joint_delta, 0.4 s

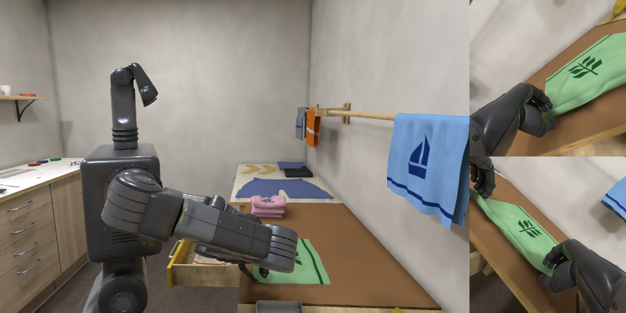R joints 69 9 -118 112 4 -101 119, 383 22 823, 37 -1 -93, 93 -3 37, 20, tips 15 29 125, 21 64 126, 4 64 126, -12 65 122, -27 67 109. L joints 9 53 -29 108 24 -31 30, 484 274 823, 36 -11 -93, -89 26 -37, 21, tips 15 -29 124, 21 -65 125, 4 -65 125, -13 -65 122, -28 -67 109. Torso joints 322. Base. Camera 43 -794 1390, 31 94 -18, 95 -31 -1

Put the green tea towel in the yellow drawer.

R529512547549572492474505t501497500i500502500m500502500r500502500l500502500 L544544487548569415500506t500504500i500496500m500498500r500496500l500496500 T501 B500500500
